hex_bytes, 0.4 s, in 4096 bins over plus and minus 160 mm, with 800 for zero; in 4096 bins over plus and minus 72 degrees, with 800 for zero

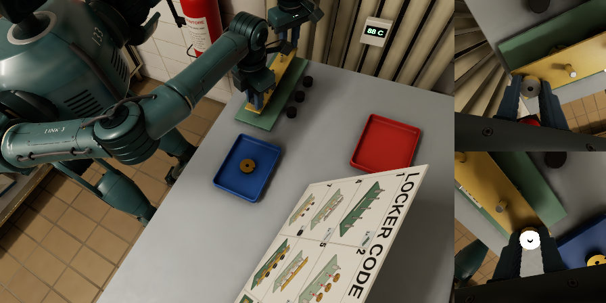R -11 578 481, 0 100 0, 59 0 -81, 23. L 96 578 675, 0 100 0, -92 -1 -40, 23. Base. Camera 655, -12 86 50, 99 14 0

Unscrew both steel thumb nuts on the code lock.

80D80B806801800AADAC27FA8037FB7FF7FDA9DAC2800800800
